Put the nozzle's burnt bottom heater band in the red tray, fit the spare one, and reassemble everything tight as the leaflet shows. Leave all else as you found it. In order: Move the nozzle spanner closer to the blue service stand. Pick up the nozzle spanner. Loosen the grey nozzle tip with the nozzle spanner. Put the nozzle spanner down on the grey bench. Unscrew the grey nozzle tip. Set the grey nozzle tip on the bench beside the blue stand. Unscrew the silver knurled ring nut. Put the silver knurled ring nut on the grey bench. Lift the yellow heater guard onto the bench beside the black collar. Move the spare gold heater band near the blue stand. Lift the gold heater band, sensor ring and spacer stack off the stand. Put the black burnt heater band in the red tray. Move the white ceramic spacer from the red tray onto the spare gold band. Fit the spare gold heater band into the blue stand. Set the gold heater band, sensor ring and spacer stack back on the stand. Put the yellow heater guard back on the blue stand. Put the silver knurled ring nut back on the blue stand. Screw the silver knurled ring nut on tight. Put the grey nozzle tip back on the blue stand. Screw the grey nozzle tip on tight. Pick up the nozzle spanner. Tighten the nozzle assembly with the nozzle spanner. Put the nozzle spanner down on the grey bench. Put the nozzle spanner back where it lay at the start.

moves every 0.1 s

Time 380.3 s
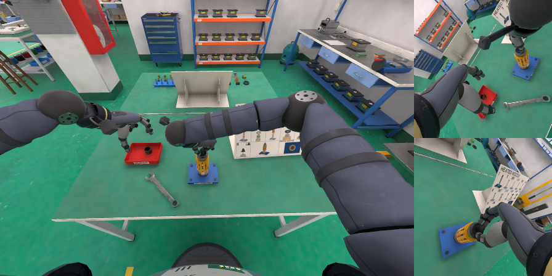C548 R492623342500600501567499574024t514526624i524566625m506564625r490543556l478542551e552554317 L437596334500600500450500413081t515501625i524406626m506406625r490459567l479461560e362555262 E500548

Rt500496500r500497505l501497504
Rt500499500r500498506l500499503
Rr500500504l500500502
Rr500500504l500500502
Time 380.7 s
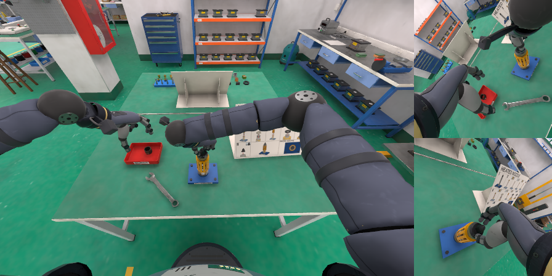C548 R492623342500600501567499574031t515524624i524569625m506570625r490541563l478540555e552554317 L437596334500600500450500413081t515501625i524406626m506406625r490459567l479461560e362555262 E500548

Rr500500502
Rr500500502l500500502
Rr500500502
Rl500500502
R501500500500494500500
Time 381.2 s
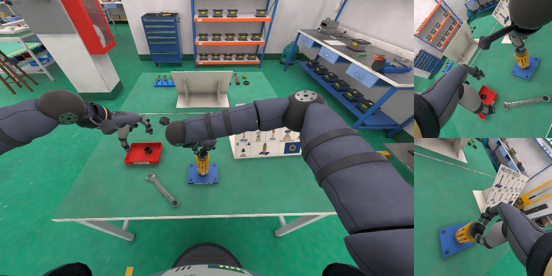C548 R492623342500600501567499574031t515524624i524569625m506570625r490540566l478540558e552554317 L437596334500600500450500413081t515501625i524406626m506406625r490459567l479461560e362555262 E500548

R501500500500475500500l501499502e518488499
R500500500500457501500 Le500503500
R501499499499449500500
R501498499500448500500
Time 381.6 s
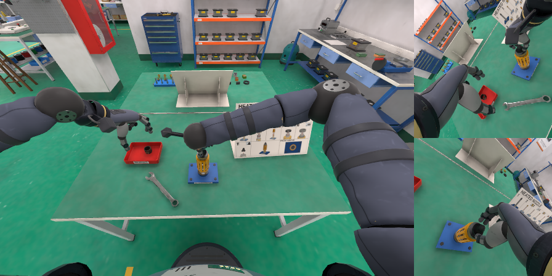C548 R492621342500600500512500599031t515524624i524569625m506570625r490540566l479539560e563547316 L437595334500600500450500413081t515501625i524406626m506406625r490459567l479461560e362554262 E500548

R501501499500448501500e545492490
R500500500500448501500
R500499500500450501500
R500499500500453501500e524487490
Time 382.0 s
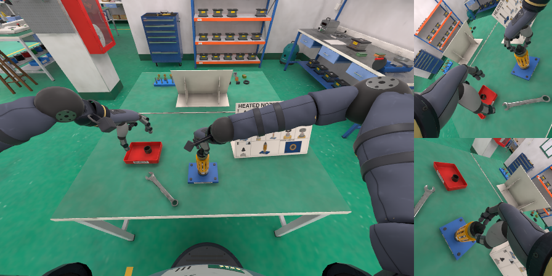C548 R492621341500600500441500581031t515524624i524569625m506570625r490540566l479539560e580544312 L437595334500600500450500413081t515501625i524406626m506406625r490459567l479461560e362554262 E500548

R500500500500462501500e509481494
R500499501500471501500e498478497
R500500501499476500500
R499499501500478500500
